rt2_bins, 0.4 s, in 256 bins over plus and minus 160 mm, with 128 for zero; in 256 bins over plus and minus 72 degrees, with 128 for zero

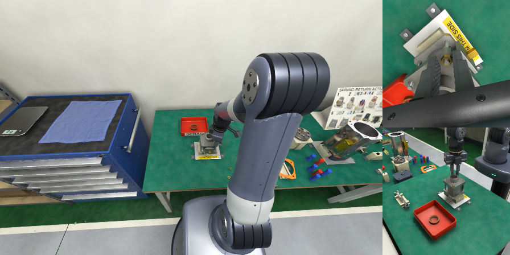R 424 -4 140, 1 0 -100, -93 37 -1, 20. Base. Head -3 50. Camera 18 149 753, 64 -3 -77, -5 -100 0

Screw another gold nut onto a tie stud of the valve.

0 128 128 128 128 128 213 210 128 128 128 128 128
